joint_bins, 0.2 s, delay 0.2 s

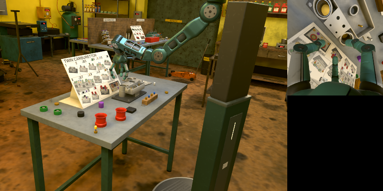R joints -34 38 70 -40 -99 -109, 538 228 136, 0 -1 -100, -68 73 0, 62, tips 0 -39 152, 34 20 153, -34 19 153. Torso joints 811. Base. Camera -660 1031 545, 71 -61 -35, -63 -78 7

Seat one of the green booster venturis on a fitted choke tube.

128 129 126 128 129 128 106 128 128 128 128 128 128 128 128 128 128 128 128 128
